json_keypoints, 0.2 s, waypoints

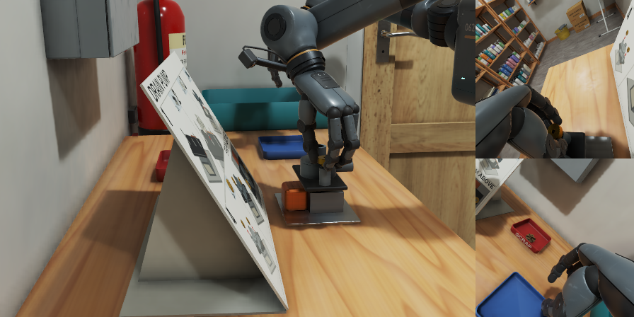R 509 -189 171, -1 0 -100, 100 0 -1, 14, tips 17 26 124, 25 67 125, 6 44 75, -13 40 66. L 572 253 107, 0 0 -100, 45 -89 1, 22, tips 17 -28 123, 25 -65 125, 6 -68 125, -13 -40 67. Camera 858 1059 341, -18 -95 -27, -98 19 -2
{"right": {"points": [510.0, -189.1, 291.2, 492.4, -189.2, 171.3, 526.0, -189.1, 171.1], "thumb": [17.1, 25.5, 123.6], "index": [25.4, 67.4, 125.0], "middle": [5.6, 43.7, 74.7], "ring": [-13.1, 40.5, 66.4]}, "left": {"points": [571.9, 254.0, 226.7, 581.8, 234.6, 106.9, 562.7, 272.3, 106.6], "thumb": [16.6, -27.8, 123.1], "index": [25.2, -65.3, 124.7], "middle": [5.6, -67.8, 124.6], "ring": [-13.1, -40.0, 66.8]}}

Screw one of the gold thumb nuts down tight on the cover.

{"right": {"points": [509.0, -189.2, 291.6, 491.5, -189.3, 171.7, 525.1, -189.1, 171.5], "thumb": [17.0, 25.1, 123.5], "index": [25.3, 67.5, 125.1], "middle": [5.6, 43.7, 74.1], "ring": [-13.2, 40.4, 66.2]}, "left": {"points": [570.7, 253.9, 227.6, 579.8, 235.2, 107.8, 561.2, 269.9, 107.4], "thumb": [16.5, -29.1, 123.1], "index": [25.2, -64.3, 124.7], "middle": [5.6, -66.8, 124.6], "ring": [-13.2, -40.0, 66.3]}}
